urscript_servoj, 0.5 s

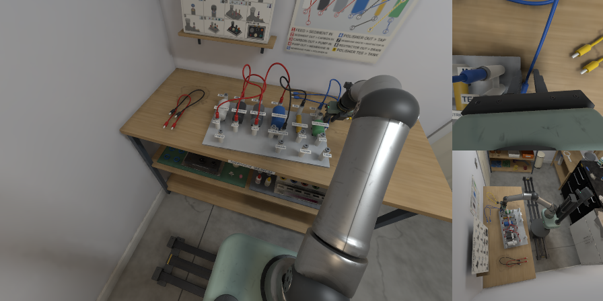R joints 6 51 -8 69 20 43 -34, 755 -98 827, 34 7 -94, 21 -98 0, 24. Torso joints 420. Base. Camera 2 173 1423, 56 19 -80, 32 -95 0
servoj([0.1028, 0.8877, -0.1314, 1.2057, 0.3411, 0.7466, -0.5932])
rq_move(199)
set_torso([0.420])
set_base([0.000, 0.000, 0.0000])

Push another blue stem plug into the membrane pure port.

rq_move(254)
